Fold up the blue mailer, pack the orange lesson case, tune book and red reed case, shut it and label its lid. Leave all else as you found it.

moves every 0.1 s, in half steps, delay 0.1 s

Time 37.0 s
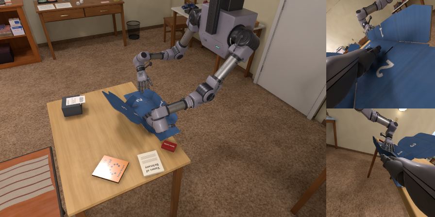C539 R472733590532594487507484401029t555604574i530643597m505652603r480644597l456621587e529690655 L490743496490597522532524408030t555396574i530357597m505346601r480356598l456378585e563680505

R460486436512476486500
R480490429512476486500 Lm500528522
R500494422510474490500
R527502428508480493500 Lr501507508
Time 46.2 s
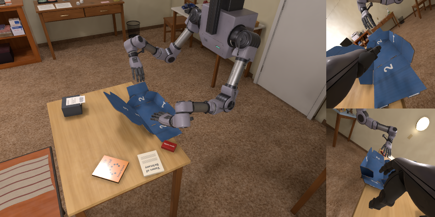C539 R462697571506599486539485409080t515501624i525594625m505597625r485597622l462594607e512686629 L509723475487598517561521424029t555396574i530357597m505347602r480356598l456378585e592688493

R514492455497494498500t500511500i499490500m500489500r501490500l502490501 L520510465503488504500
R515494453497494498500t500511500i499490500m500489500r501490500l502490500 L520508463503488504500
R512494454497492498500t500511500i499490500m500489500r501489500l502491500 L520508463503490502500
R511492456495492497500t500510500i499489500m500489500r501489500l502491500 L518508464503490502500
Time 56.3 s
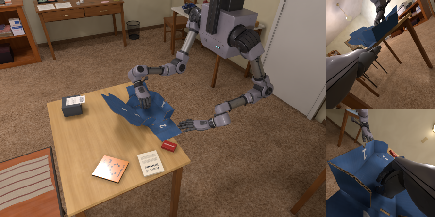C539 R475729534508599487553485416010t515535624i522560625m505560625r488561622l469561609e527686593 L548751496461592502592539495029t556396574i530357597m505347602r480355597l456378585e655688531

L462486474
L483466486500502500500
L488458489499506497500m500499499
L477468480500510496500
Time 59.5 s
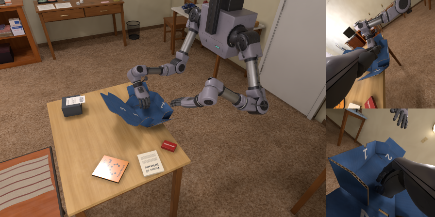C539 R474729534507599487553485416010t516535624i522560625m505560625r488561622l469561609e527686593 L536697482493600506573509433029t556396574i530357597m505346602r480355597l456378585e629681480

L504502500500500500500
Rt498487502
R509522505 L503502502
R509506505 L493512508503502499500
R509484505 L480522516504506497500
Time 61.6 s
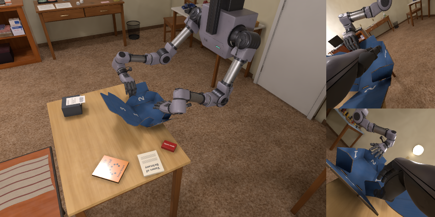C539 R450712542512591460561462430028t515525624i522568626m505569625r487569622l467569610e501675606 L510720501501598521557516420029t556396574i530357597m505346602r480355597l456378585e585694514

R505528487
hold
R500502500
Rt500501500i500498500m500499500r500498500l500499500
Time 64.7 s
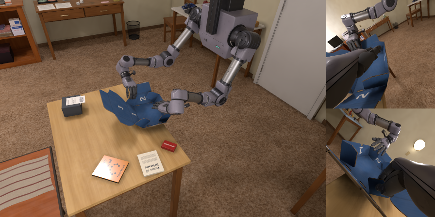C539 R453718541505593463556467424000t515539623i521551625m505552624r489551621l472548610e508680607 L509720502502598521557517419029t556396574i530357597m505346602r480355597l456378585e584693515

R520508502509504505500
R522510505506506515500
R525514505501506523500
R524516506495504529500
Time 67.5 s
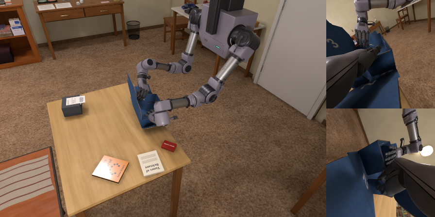C539 R462723544456580459558491419000t515539623i521551625m505552624r489552621l472548610e540696611 L495733494505598522543517411029t555396574i530357597m505346602r480355597l456378585e564681506

L496522511
L503520511
hold
hold
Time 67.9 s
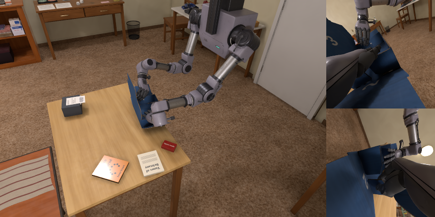C539 R462723544456580459558491419000t515539623i521551625m505552624r489552621l472548610e540696611 L492734496504598521543518411029t555396574i530357597m505346602r480355597l456378585e563680507

Rt506526488i498479489m500495498r500499500
R499508502501498498500 L510516506
R495508502501490498500 L518516512499492497500t500501501
R491508500501484498500 L525518521499484497500t501501501
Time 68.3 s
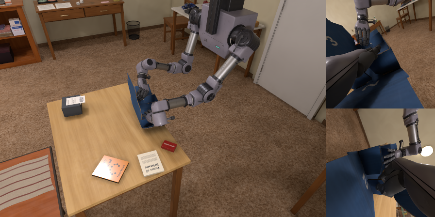C539 R462723544457580458561491421000t515539623i521551625m505552624r489553621l472548610e539696612 L493734496504598521545517412029t554396574i530357597m505346602r480355597l456378585e565682508

R490508501501480498500 L531516526500482500500t501501501
R492508502503482499500 L534516526500482500500t501500501
R495508504503488499500 L524516518t501500500
L515516511500496500500t503501500
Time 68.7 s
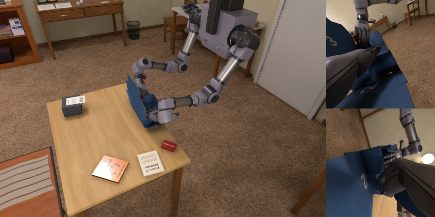C539 R460723543462580454569492428000t515539623i521551625m505552624r489553621l472548610e533695612 L497734500501598521555517418029t554396575i530357597m505346602r480355597l456378585e572687513

L510516506t504502500
Lt502501500
Lt503501500
Lt502501500
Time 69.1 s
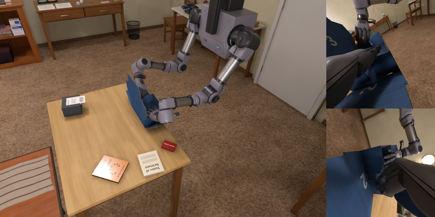C539 R460723543462580453570492429000t515539623i521551625m505552624r489553622l472548610e532694612 L496734500501598522555517418029t555396574i530357597m505346602r480355597l456378585e573688513

R503502502500500500500 Lt502501500
Lt502501500
R503502502
hold
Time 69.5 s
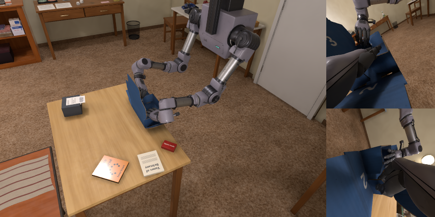C539 R460723543462580453570492429000t515539623i521551625m505552625r489553622l472548610e532694612 L496734500501598521555517418029t556396574i530357597m505346602r480355597l456378585e573688513

hold
Rt504524489i498480489m500496498r500498499 Lt502501500
Rt502512496i499490495m500498499r500499500
Rt501500500i500501500m500500501r500501500
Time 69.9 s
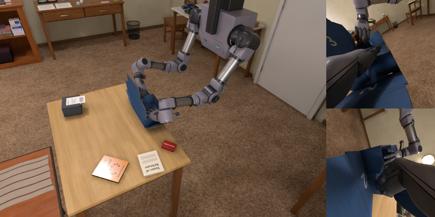C539 R460723543462580453570492429000t515539623i521551625m505552625r489553622l472548610e532694612 L496734500501598521555517418029t555396574i530357597m505346602r480355597l456378585e573688513

Rt500499500m500501500l500501500 Lt502501500
Rr500501500
Rt500499500i500500499m500501499r500501500l500502500 L513518505500500500500t502501501
Rt500499500i500501500m500502500r500502500l499502500 Lt501500501
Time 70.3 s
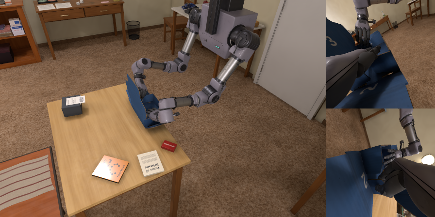C539 R460723543462580453570492429001t515537624i521553625m505554625r489554622l471549610e532694612 L496734500502598522555517418029t555396574i530357597m505346602r480355597l456378585e572688513

Rt500495500i501506500m500506500r499506500l499507501 Lt502501501
Rt500494500i501509500m500506500r499507500l498512501
Ri501507500m500505500l497513501 Lt502501500
Rt500499500i500502500m500502500r500502500l499506499 Lt503501500
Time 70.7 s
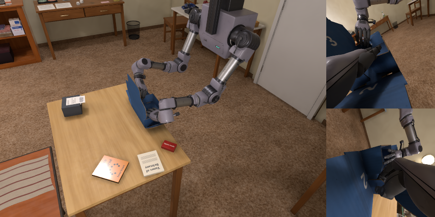C539 R460723543462580453570492429014t515531624i522561625m505560625r488561622l469561611e532694612 L497734500501598522555517418029t556396575i530357597m505346602r480355597l456378585e573688513

R510494506501506498500t500498500i500503500m500504500r500503500l499503499 Lt502501500
R521484507501516498500t500495501i501506500m500507501r499506500l499504499 Lt501501500
R531476510501524498500l499506500 Lt501500500
R533468511500526500500 Lt500500501
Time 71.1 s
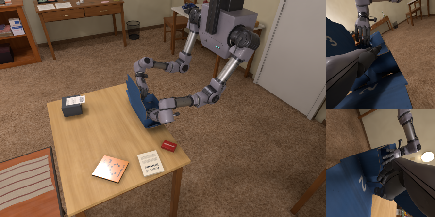C539 R462721544459580457564492424022t515528624i522565625m505565625r488566622l468565610e535695612 L496734500501598522555517419029t556396574i530357597m505346602r480355597l456378585e573688513

R522466510502520492500m500501500 Lt501500500
R506464506505514480500
R492460502504512472500 Lt502501500
R489462503503512470500 Lt502501500
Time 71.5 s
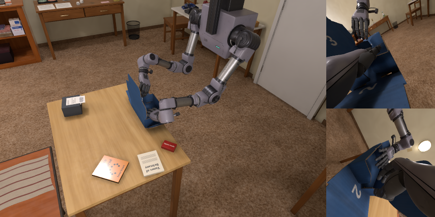C539 R465713546462585464552488415026t515526625i522567625m505567625r487567622l467568610e541696610 L497734500501598522555517418029t556396574i530357597m505346602r480355597l456378585e573688513

R493474508505508466500 L511516504t501501501
R497486514505502462500 Lt500501501
R496494519505498459500
R495498520505496455500
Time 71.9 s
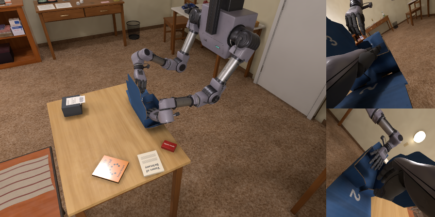C539 R464708548488594469543477413026t515526625i522567625m505567625r487567622l467568610e527692613 L496734500501598522555517419029t554396575i530357597m505346602r480355597l456378585e573688513

R492498527502498460500 Lt502500500
R486498538498500467500 Lt503501500
R475500562491506475500 Lt502500500
R463500582485512485500 Lt502501500
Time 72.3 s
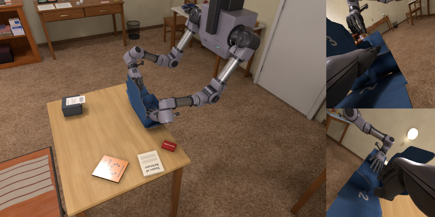C539 R462707554511594469536467413026t515526625i522568625m505567625r487568622l467569610e517689620 L497734500501598522555517419029t555396574i530357597m505346602r480355597l456378585e573688513

R459508594483512493500
R456518595481512494500 Lt502501500
R457530588479512493500 Lt499500501
R459544585481510494500
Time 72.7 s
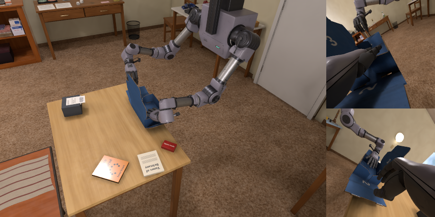C539 R451710576514587453524451416026t515526625i522568625m505567625r487568622l467569610e510683648 L497734500501598522555518419029t557396574i530357597m505346602r480355597l456378585e573688513

R467564567482506495500
R475586541486500497500
R489574519489498499500
R499536506
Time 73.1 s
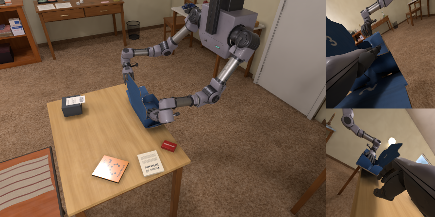C539 R444723585515581444521442422026t515526625i522567625m505567625r487568622l467569610e506679649 L497734500501598522555517419029t555396575i530357597m505346602r480355597l456378585e573688513

R504508505
Lt502501500
hold
hold
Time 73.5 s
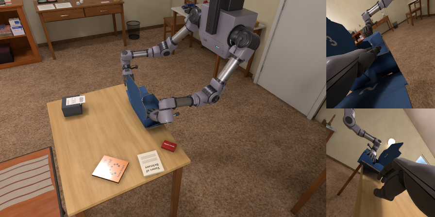C539 R444725585515581443521441422026t515526625i522568625m505567625r487568622l467569610e504679646 L496734500501598522555517419029t555396575i530357597m505346602r480355597l456378585e573688513

hold
R507504504 Lt502501500
R509504505
R509504505
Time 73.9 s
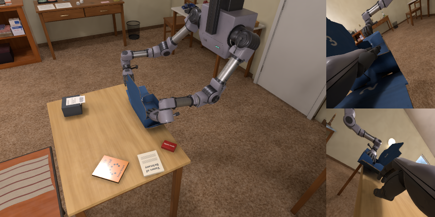C539 R445726586515581443521441422026t515526625i522568625m505567625r487568622l467569610e504679646 L496734500501598522555517419029t554396574i530357597m505346602r480355597l456378585e573688513

Lt502500500
hold
Lt503501500
R506504494501498498500 Lt503501500
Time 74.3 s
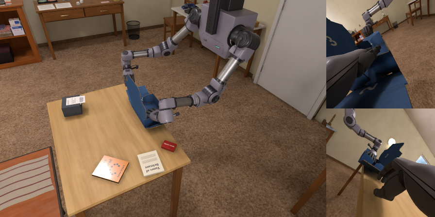C539 R445726586515581443521441422026t515526625i522568625m505567625r487568622l467569610e505679647 L497734500501598522555517418029t555396574i530357597m505346602r480355597l456378585e573688513

R512508479500494500500
R517508466500492500500
R519506462500494500500 Lt502501500
R517492466500494500500
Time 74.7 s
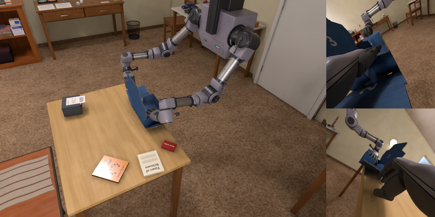C539 R448727579518581444525441423026t515526625i522568625m505567625r487568622l467569610e505680642 L497734500501598522555517418029t557396574i530357597m505346602r480355597l456378585e573688513

R515468477498494499500 Lt501501501
R515452477498494499500
R519450474504494500500 Lt500501501
R521452466508494502500
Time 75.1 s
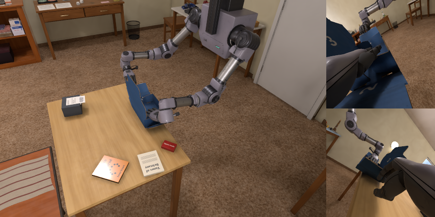C539 R450719574520581444528441424026t515526625i522568625m505567625r487568622l467569610e506681641 L497734500501598522555517418029t556396574i530357597m505346602r480355597l456378585e573688513

R524456461510492503500 Lt501501500
R525460459511490504500 Lt502501500
R525466455513490505500 Lt501500500
R527474451513490505500
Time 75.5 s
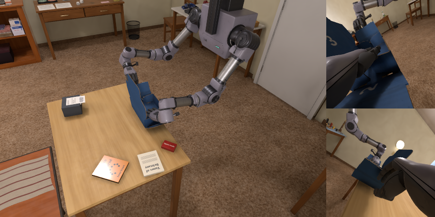C539 R455709564521586454536450421026t515526625i522568625m505567625r487568622l467569610e508684634 L496734500502598521555517418029t554396574i530357597m505346602r480355597l456378585e572688513

R528480449515490506500
R530486446517492507500 Lt504502500
R533496445516496509500
R533502445517498510500 Lt505502500
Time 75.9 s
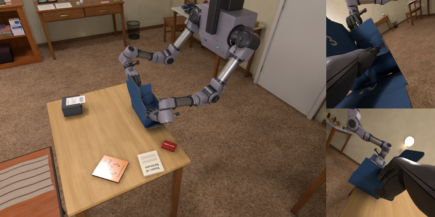C539 R460706553518592465543461418026t515526625i522568625m505567625r487568622l467569610e511686620 L496734500501598521555517418029t554396574i530357597m505346602r480355597l456378585e573688513

R532510447522500510500 Lt503501500
R529520452522500514500
R528532463521502521500 Lt503501501
R522532478515502518500m500502500
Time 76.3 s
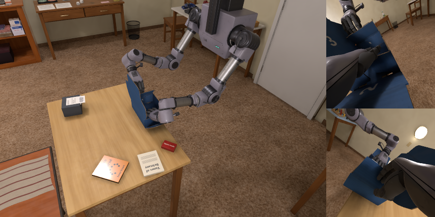C539 R465709544509597478545477414025t515526625i522566625m505566625r487568622l467569610e517686607 L496734500502598521555517418029t555396574i530357597m505346602r480355597l456378585e573688513

R513522493509500509500m500501500
R506512501i500503501 Lt503501500
Ri500504501 Lt501500500
Ri500504501
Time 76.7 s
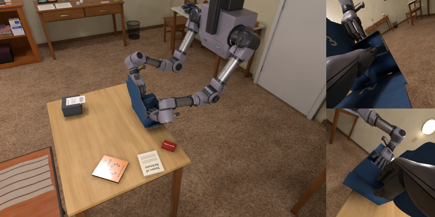C539 R466711542502599483546484412025t515526625i522566625m505568625r487568622l467569610e522687600 L496735500501598522555517418030t557397574i530357597m505346602r480355597l456378585e573688513

Lt503501500
R505512503500500504500i500504501 Lt501501500
R507526504499502518500 Lt502501500
R509538505495504529500i500504501 Lt501501500
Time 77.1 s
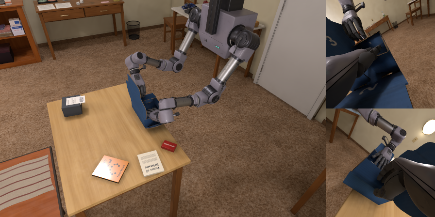C539 R466712542499599483546486412026t515526625i522567625m505568625r487568622l467569610e523687600 L496735500501598521555517418029t556396574i530357597m505346602r480355597l456378585e573688513

R509544505493504533500
R509548505493502533500
R510550508493498533500
R510550508493496528500i500499500m500499500 Lt504501501
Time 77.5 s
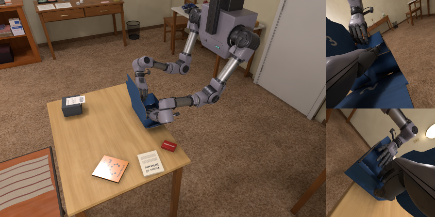C539 R466721542473594477548492412028t515526625i523571626m505568625r487568622l467569610e538693601 L496734500502598521555517419029t554396574i530357597m505346602r480355597l456378585e572688513

R507554508494492527500i500498500
R504544509497492517500t500505499m500501500r500497500l501496500
R501526510501494498500t500506499m500501500r500495500l501494500 Lt501500500
R498510508503496486500t500505500i500498499r500495500l501494499
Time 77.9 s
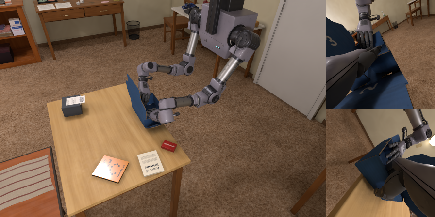C539 R466728542465590473552495415025t515530624i523571626m505569625r488565622l468565610e541694603 L497734500502598522555517419029t556396574i530357597m505346602r480355597l456378585e572688513

R496506507505496482500t500503500r500495500l501493499
R497506510506496481500i499494499m500499500r500499499l500501500 Lt501501501
R496506511506498481500t502516494i499487497m500495498r500497499 Lt502501501
R497506510505498482500t503528488i498480495m500491497r500495498
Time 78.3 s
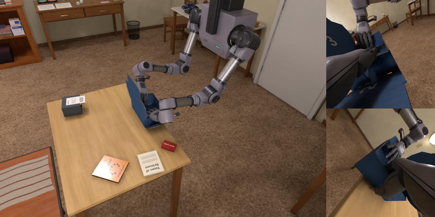C539 R466728542476594475554491416024t515532624i523572626m505569625r488565622l469562609e536693604 L497734500501598521555517418029t556396574i530357597m505346602r480355597l456378585e573688513

Rt504531485i498477493m500489496 Lt502501500
R500506509i498477493 Lt499500500
Rt504530486l500499500
hold
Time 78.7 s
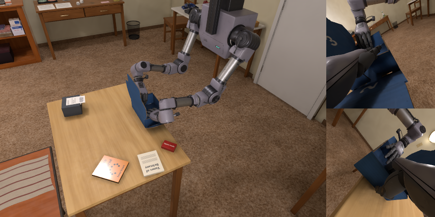C539 R465729543482595476554489416015t515536623i522567625m505566624r488563621l468564610e532692604 L497735500501598522555517418029t555396574i530357597m505346602r480355597l456378585e573688513

R503504504t504526488i499483494m500493498r500496499l500498500 Lt501500500
Rt503516493i499490497m500497500
Rt504518493i499491498r500497499 Lt502501500
Rt504520491i499490497m500498500r500496499
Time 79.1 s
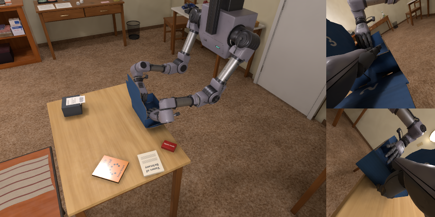C539 R465729544482596477554490416005t514541621i522560624m505561623r488560620l469562609e531692604 L497735500501598521555517418029t556396574i530357597m505346602r480355597l456378585e573688513

Rt505524488i499488496m500496499
Ri499488495
Rt505525488i499485495m500494499r500496499l501497500 Lt500500501
L511502501
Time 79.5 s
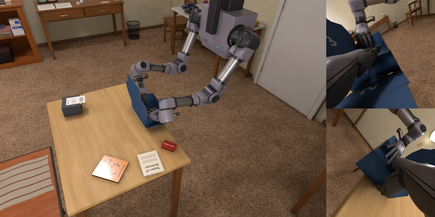C539 R465729544482596477554490416004t514541622i522560624m505560623r488560620l469561610e531692604 L497735500501598521555517418029t555396574i530357597m505346602r480355597l456378585e573688513

Rt505526487m500494498r500496499 L511476501t501501501
Rt505527486i499484494m500493497r500495499l500497499 L513448493498498499500
Rl500497499 L519428474497492498500t501500500
Rr500495498 L529422461495488497500t500499499
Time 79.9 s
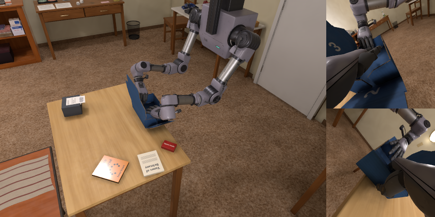C539 R466729543482596477554489416003t514542622i522560625m505560624r488559621l469559609e531692604 L500725498501598520557515420030t556397575i530357597m505346602r480355597l456378585e575689512

L533424457496488495500
Rt505525488i499485494m500494498l499499500 L534428455495490497500t501500500
Rt504518493i499489496m500496499r500497499l499500500 L541432452493496501500
Rl499500500 L549440449492500502500t499500500
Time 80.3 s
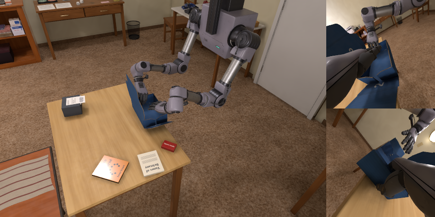C539 R466729543483596477554489416003t515542622i522560625m505560624r488558621l469559609e531692604 L506710489501599516563511423030t557397574i530357597m505346602r480355597l456378585e580690506

Rt504520492i499488496l499499500 L552444449489502503500t497499500
Rt504523489i499486495m500494498r500496499 L552446449488502505500t496498500
Rt505526487i499484494m500493497 L550446448488502505500t499499500
Rt505527486i499483493r500495498l500498500 L540456456492502502500
